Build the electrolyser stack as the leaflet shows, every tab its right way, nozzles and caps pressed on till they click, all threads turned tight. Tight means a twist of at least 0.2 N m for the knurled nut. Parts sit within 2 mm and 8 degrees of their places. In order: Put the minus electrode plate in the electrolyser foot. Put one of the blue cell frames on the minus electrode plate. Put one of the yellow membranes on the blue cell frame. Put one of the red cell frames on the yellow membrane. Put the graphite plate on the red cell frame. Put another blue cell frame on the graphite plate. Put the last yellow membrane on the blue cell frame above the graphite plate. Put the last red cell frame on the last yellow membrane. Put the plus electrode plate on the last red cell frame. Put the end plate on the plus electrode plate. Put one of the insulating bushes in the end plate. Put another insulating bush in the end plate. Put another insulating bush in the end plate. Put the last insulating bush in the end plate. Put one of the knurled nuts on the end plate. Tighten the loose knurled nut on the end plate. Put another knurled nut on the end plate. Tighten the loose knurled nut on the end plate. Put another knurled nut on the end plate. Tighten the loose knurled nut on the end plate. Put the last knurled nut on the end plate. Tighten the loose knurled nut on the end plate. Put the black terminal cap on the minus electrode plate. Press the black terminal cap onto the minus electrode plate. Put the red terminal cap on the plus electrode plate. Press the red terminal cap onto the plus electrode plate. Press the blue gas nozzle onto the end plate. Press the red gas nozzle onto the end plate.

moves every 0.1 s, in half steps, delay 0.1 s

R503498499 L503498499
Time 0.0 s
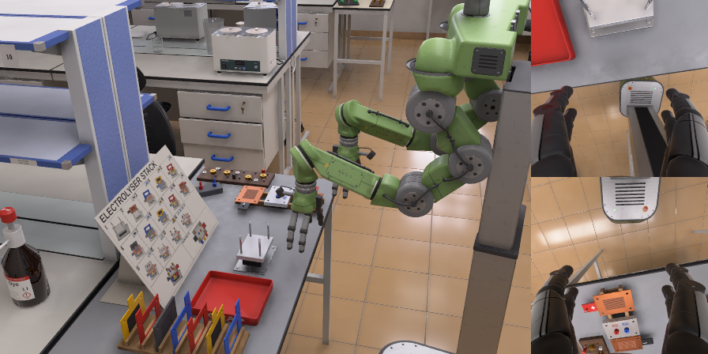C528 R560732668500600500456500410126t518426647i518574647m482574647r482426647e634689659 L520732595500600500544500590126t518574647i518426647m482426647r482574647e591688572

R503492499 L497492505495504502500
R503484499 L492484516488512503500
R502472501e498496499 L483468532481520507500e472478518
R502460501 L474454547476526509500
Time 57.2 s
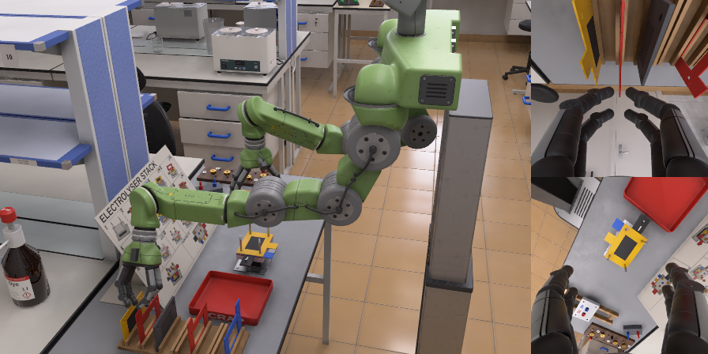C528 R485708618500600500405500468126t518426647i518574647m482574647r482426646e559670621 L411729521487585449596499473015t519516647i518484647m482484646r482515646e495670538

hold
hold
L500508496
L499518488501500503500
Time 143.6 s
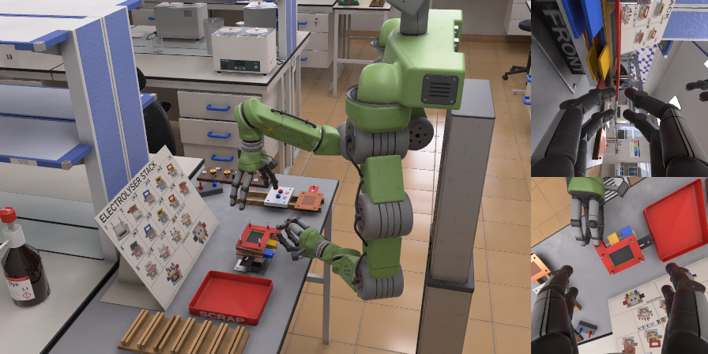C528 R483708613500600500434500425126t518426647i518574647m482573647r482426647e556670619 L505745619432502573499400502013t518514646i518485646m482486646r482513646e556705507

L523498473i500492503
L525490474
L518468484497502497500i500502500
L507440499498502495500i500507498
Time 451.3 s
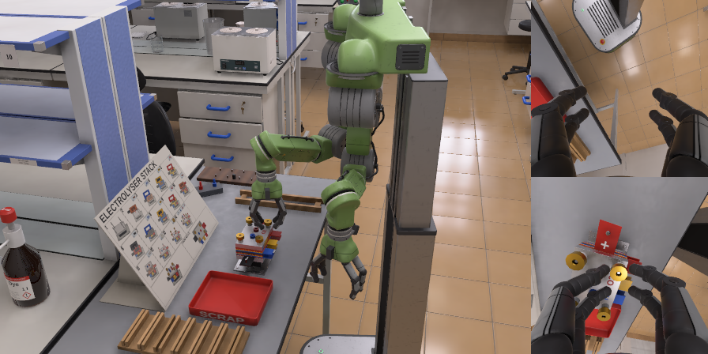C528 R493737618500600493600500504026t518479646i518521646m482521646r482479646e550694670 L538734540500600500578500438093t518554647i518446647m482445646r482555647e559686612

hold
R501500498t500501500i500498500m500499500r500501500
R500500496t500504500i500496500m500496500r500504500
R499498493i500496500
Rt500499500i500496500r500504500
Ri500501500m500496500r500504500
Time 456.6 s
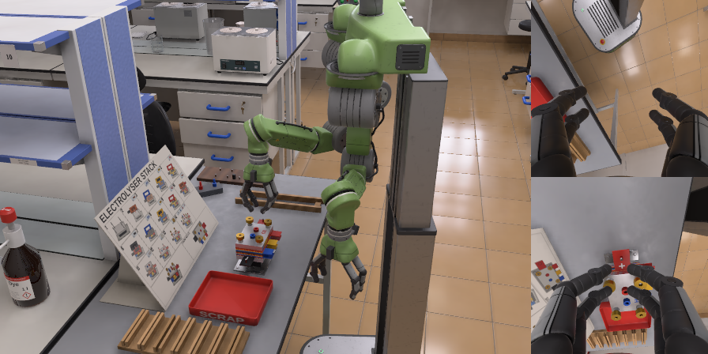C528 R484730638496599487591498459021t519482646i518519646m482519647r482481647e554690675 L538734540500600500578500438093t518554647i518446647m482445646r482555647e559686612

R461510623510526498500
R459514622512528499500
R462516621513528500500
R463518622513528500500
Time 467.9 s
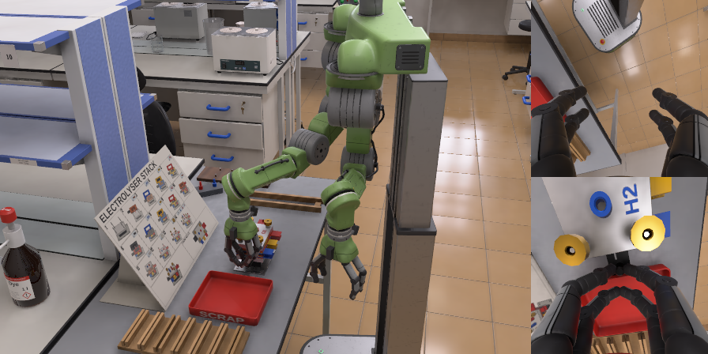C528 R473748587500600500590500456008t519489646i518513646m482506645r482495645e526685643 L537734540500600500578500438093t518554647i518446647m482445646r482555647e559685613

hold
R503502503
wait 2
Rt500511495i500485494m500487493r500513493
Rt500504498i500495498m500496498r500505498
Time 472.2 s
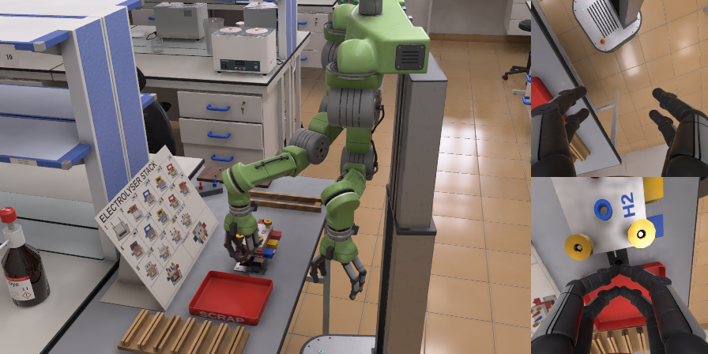C528 R474743587500600500590500456000t518494645i518506646m482506646r482494646e526684643 L537734540500600500578500438093t518554647i518446647m482445646r482555647e559685613

Rt500506497i500489495m500488494r500512494
Rt500507497i500488495m500487494r500513494
R502496501
R501480503497498501500t500502498i500494496m500493496r500507496
R499462506497496503500t500494500i500505499m500504499r500496499
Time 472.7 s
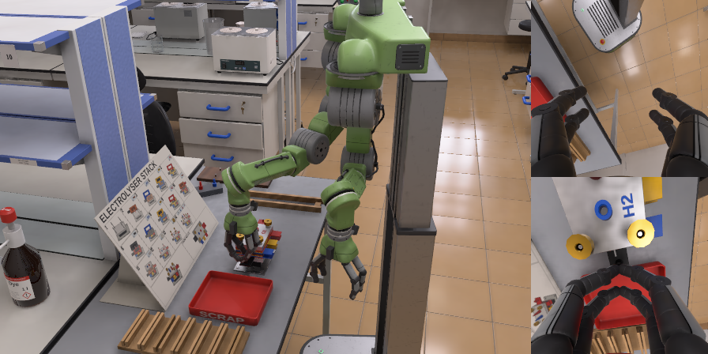C528 R474743586500600500590500456000t518494645i518505646m482506646r482494646e526684643 L537734540500600500578500438093t518554647i518446647m482445646r482555647e559685613

R492442516490488511500t500488501i500513500m500513500r500487500
R486432531485482517500t500488502m500513501r500487501
R484438550487488518500
R486452568495500515500t500498500i500504501m500504501r500496501
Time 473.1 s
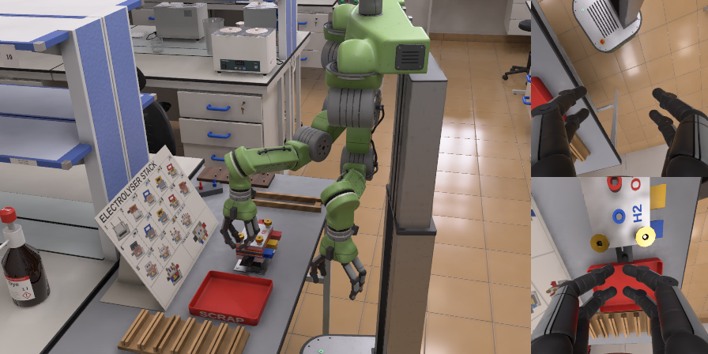C528 R471730590491599491593505464018t518482647i518516646m482516646r482484646e531685650 L537734540500600500578500438093t518554647i518446647m482445646r482555647e559685613

R486470593502514510500
R486484610509522504500
R488498620513530501500
R491508624516534499500
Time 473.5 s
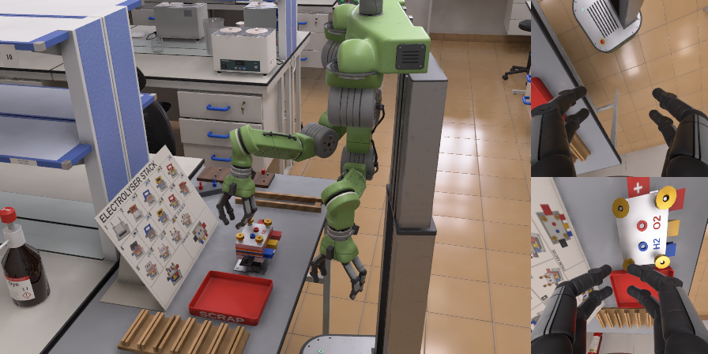C528 R468725608484598493589511456021t518482646i518519647m482519647r482481647e535686658 L537734540500600500578500438093t518554647i518446647m482445646r482555647e559685613

R495514625519536498500e518508533 Le500498500
R497516626519538498500e515508529
R498518624520540496500e512504526
R498520624520542496500
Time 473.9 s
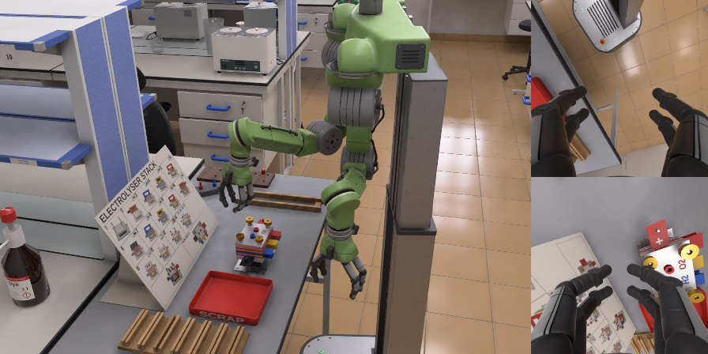C528 R466727634485599508576517437021t518482646i518519647m482519647r482481647e540688666 L537734540500600500578500438093t518554647i518446647m482445646r482555647e559684613

R500522623520542496500
R504522625518542495500
R506520626518544495500
R506522626520544496500
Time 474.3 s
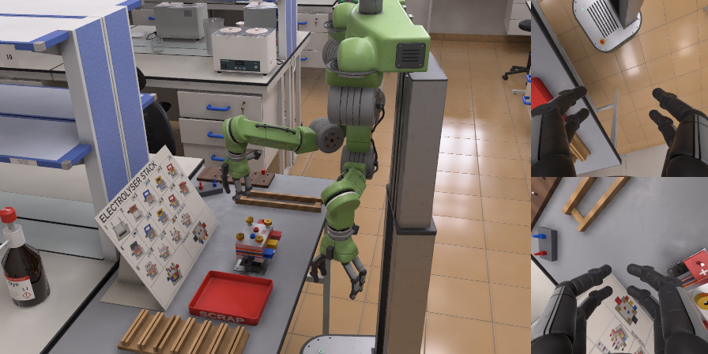C528 R466731661493597523555523419021t518482646i518519647m482519647r482481647e541688670 L537734540500600500578500438093t518554647i518446647m482445646r482555647e559684613

R508522625519546493500
R511520624517546492500
R513518625516548494500
R517520625513550495500e477508522
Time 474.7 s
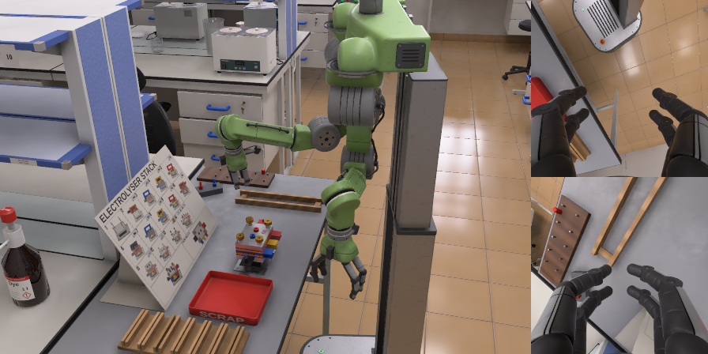C528 R468735687508594534527531409021t518482646i518519647m482519647r482481647e539688674 L537734540500600500578500438093t518554647i518446647m482445646r482555647e559684613

R522518625510552498500e475508526
R526518624506552501500
R529518624501556507500
R533520623495558515500
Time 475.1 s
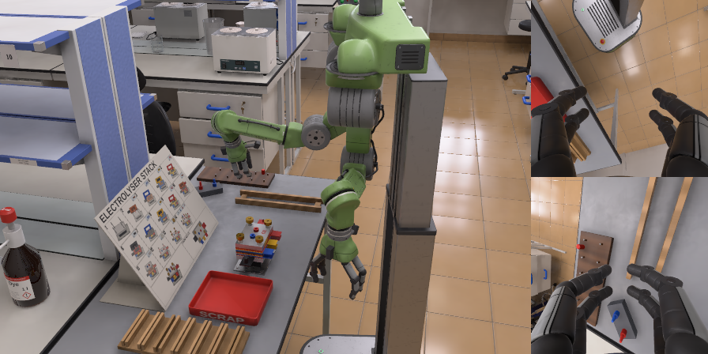C528 R472739713522591534494536407021t518482646i518519647m482519647r482481647e534689679 L537734540500600500578500438093t518554647i518446647m482445646r482555647e559685613

R538520619492558523500
R539524611488558530500
R537528596482554534500
R534530584480548535500
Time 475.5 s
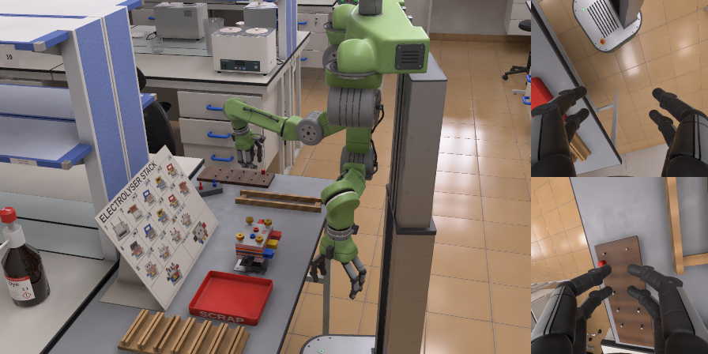C528 R479744738520596517451525417021t518482646i518519647m482519647r482481647e534689688 L537734540500600500578500438093t518554647i518446647m482445646r482555647e559685613

R526526563482538529500
R516518541487526523500
R509510519494514513500
R505502504
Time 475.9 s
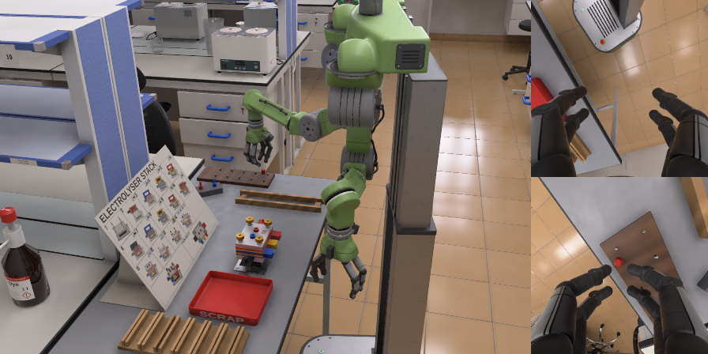C528 R484750751502600501426502432021t518482646i518519647m482519647r482481647e537690695 L538734541500600500578500438093t518554647i518446647m482445646r482555647e559685613

hold
hold
hold
hold
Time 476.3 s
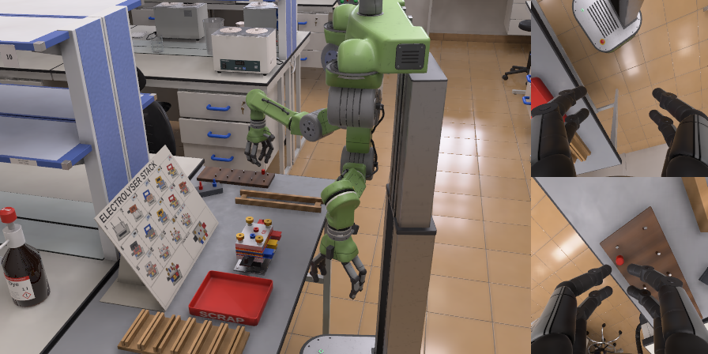C528 R484750752500600500425500434021t518482646i518519647m482519647r482481647e537690696 L537734540500600500578500438093t518554647i518446647m482445646r482555647e559685613

R501500498
R500498496
hold
R502498496
hold
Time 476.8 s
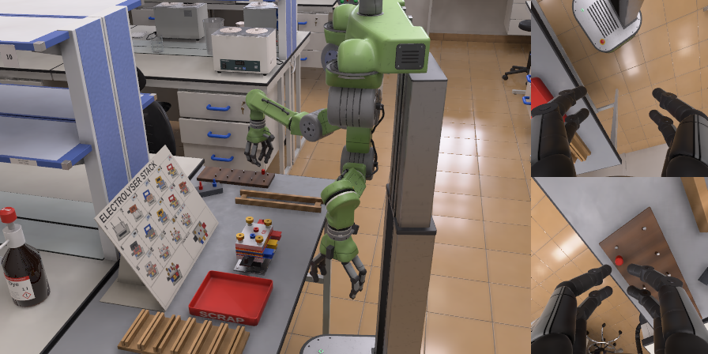C528 R484750752500600500425500434021t518482646i518519647m482519647r482481647e537690695 L537734540500600500578500438093t518554647i518446647m482445646r482555647e559685613

hold
R504502500500512500500
R506508501500524500500
R507514499500532500500
R507518499500536500500
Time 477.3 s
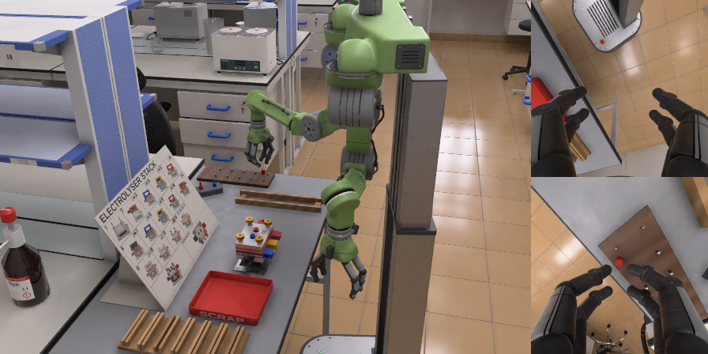C528 R485752752500600500418500443021t518482646i518519647m482519647r482481647e538690695 L537734540500600500578500438093t518554647i518446647m482445646r482555647e559685613

R504520500500524500500
R503522499500510500500
R503520499
R501518498
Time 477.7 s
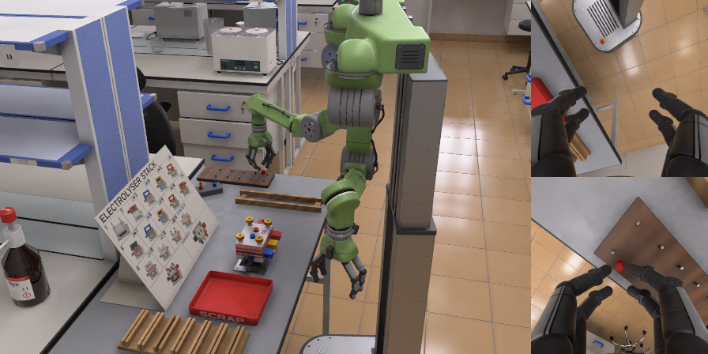C528 R486756752500600500410500456021t518482646i518519647m482519647r482481647e538691695 L537734540500600500578500438093t518554647i518446647m482445646r482555647e559685613

hold
hold
hold
hold
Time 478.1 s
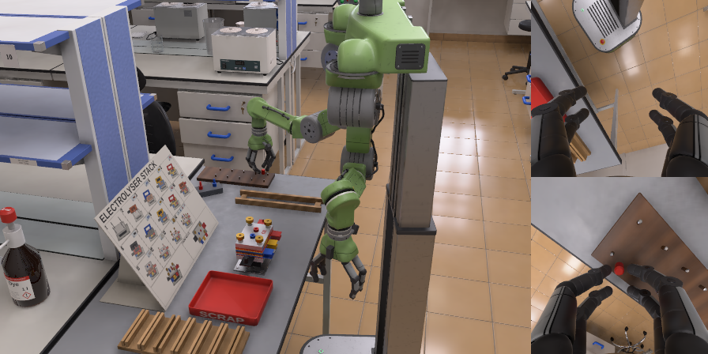C528 R486758752500600500410500456021t518482646i518519647m482519647r482481647e538691695 L537734540500600500578500438093t518554647i518446647m482445646r482555647e559685613

Rt500504500i500495500m500494500r500506500
hold
Rt500504500i500495500m500494500r500506500
Rt500504501i500495500m500494500r500506500
Rt500504500i500495500m500494500r500506500
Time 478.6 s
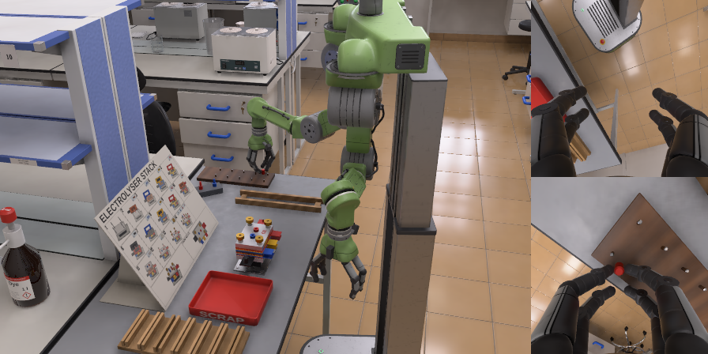C528 R486758752500600500410500456013t518486646i518514647m482514647r482486647e538692695 L537734540500600500578500438093t518554647i518446647m482445646r482555647e559685613

Rt500499500i500499500m500494500r500506500
Ri500500499m500494499r500506499
Rt500506498i500493497m500495497r500505497
R503500499t500512496i500485494m500489494r500511494
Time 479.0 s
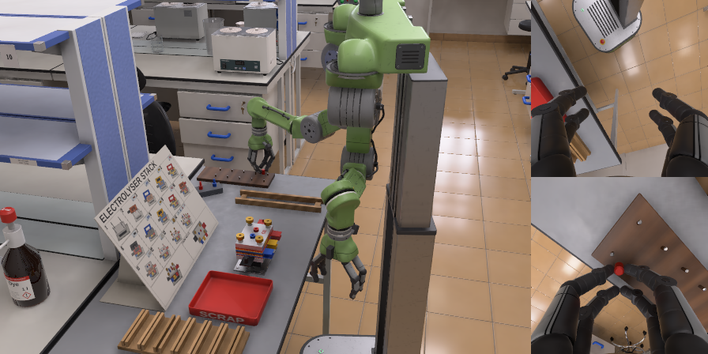C528 R486758752500600500410500456012t518485647i518514647m482507647r482493647e538691695 L537734540500600500578500438093t518554647i518446647m482445646r482555647e559685613

Rt500516493i500479490m500483490r500517490
Rt500515494i500478490m500483491r500517491
hold
hold
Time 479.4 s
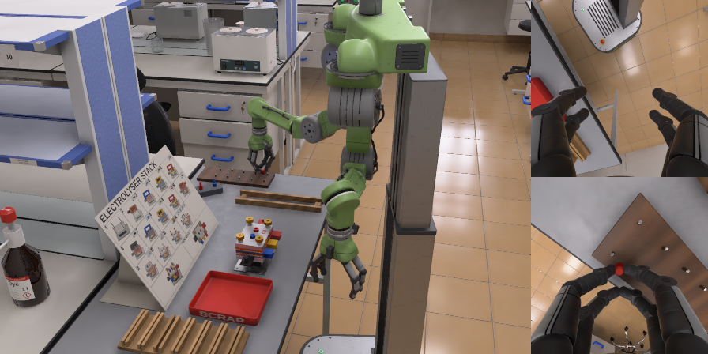C528 R486758752500600500410500456008t518488646i518513646m482505645r482495645e538692695 L537734540500600500578500438093t518554647i518446647m482445646r482555647e559685613

R501486498
R499472497
R500458491501500498500
R498454481503500495500
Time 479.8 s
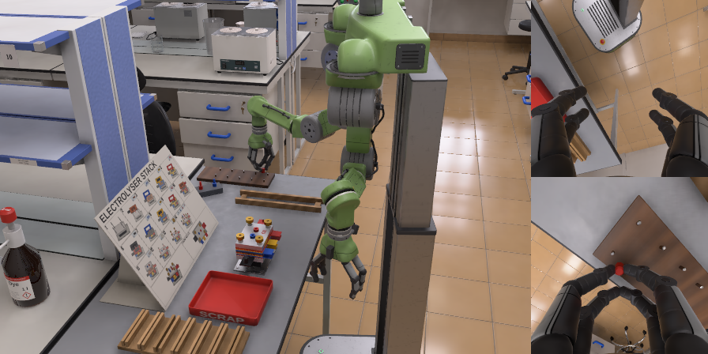C528 R486756752500600500410500455008t518488647i518512646m482505645r482495645e538691695 L537734540500600500578500438093t518554647i518446647m482445646r482555647e559685613

R494458460504500486500
R488466435506498478500e491490476
R484474407506496477500e491492467
R479480389506492477500
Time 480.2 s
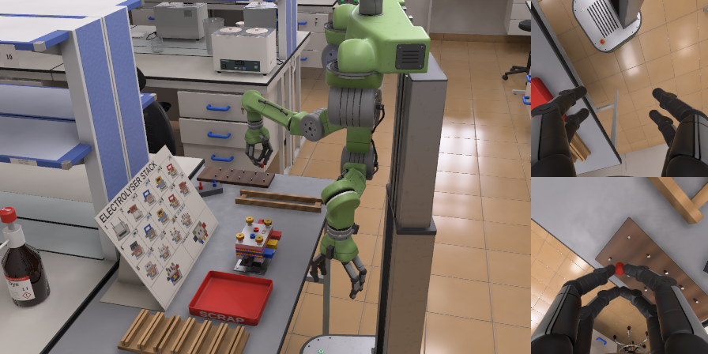C528 R484747744509600503411509455008t518488647i518512646m482505645r482495645e537688692 L538734541500600500578500438093t518554647i518446647m482445646r482555647e559685613

R478484382506490477500
R477488377507490481500
R479490378508490488500
R486492379507490494500
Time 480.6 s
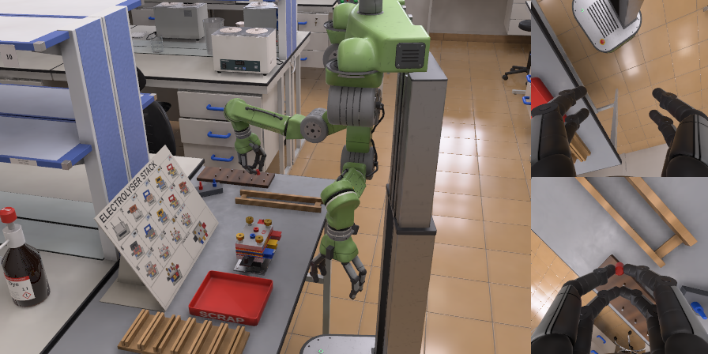C528 R480743720524597510417526451008t518488647i518512646m482505645r482495645e536685684 L537734540500600500578500438093t518554647i518446647m482445646r482555647e559684613

R493490378503494503500
R497490377501500512500
R502488377497504516500e537496477
R506486377494508517500e541498484
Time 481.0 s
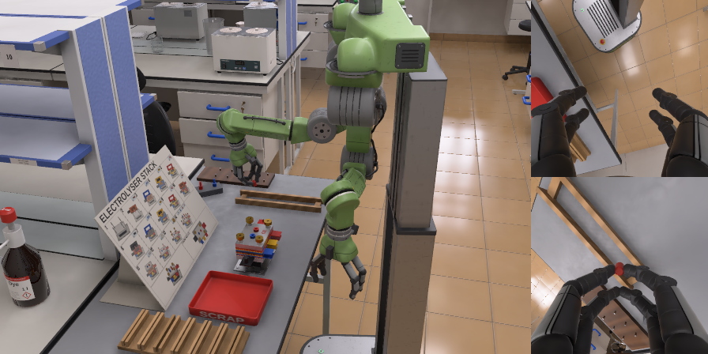C528 R477741695522596516419527448008t518488647i518512646m482505645r482495645e541682677 L537734540500600500578500438093t518554647i518446647m482445646r482555647e559684613

R512484380491510520500
R516486380488510521500
R520486381486510520500
R523484383485514517500
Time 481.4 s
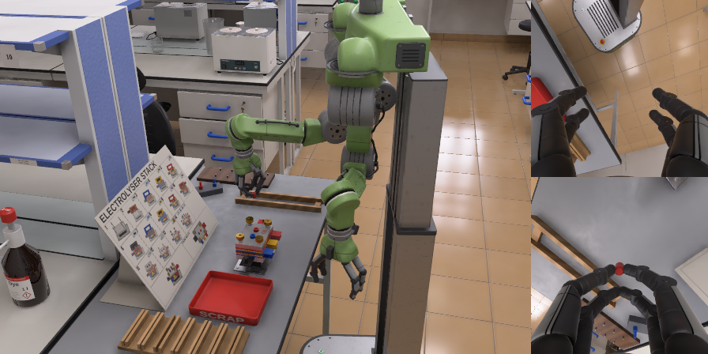C528 R479738666506599510412510453008t518488647i518512646m482505645r482495645e552681674 L537734540500600500578500438093t518554647i518446647m482445646r482555647e559684613

R526488395486518511500e522508504 Le500498500
R527492409486518507500e510510502
R520496432490516502500
R514498456492512498500
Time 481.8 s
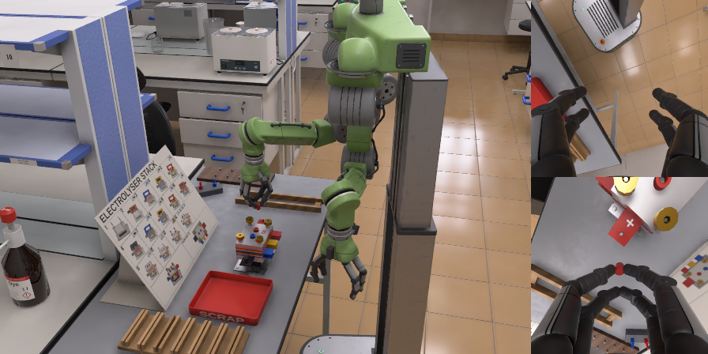C528 R484736647499600503407500462008t518488647i518512646m482505645r482495645e555682675 L538734540500600500578500438093t518554647i518446647m482445646r482555647e559684613

R508500477495508497500
hold
hold
hold
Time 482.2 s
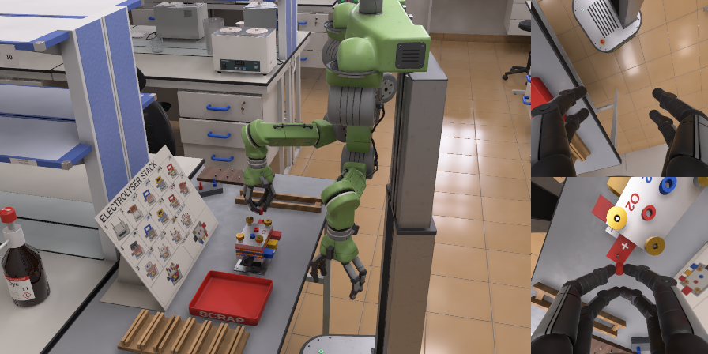C528 R486736641500600500405500468008t518488647i518512646m482505645r482495645e554681675 L537734540500600500578500438093t518554647i518446647m482445646r482555647e559684613

hold
R504504491
R508510484
R509514486
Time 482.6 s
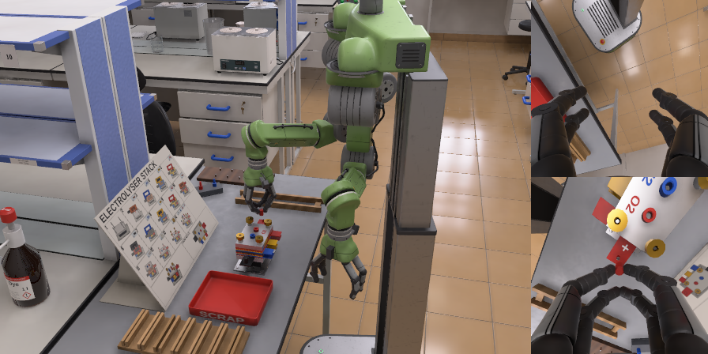C528 R486737639500600500405500468008t518488647i518512646m482505645r482495645e554681674 L538734540500600500578500438093t518554647i518446647m482445646r482555647e559684613

R506514492
R502514496
R501516498
R502516501
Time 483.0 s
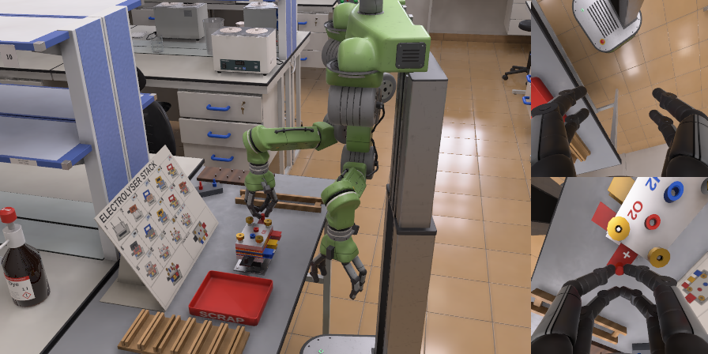C528 R487739638500600500405500468008t518488647i518512646m482505645r482495645e554682674 L538734540500600500578500438093t518554647i518446647m482445646r482555647e559684613

R502514501
R500506500
Rt500515493i500480491
hold
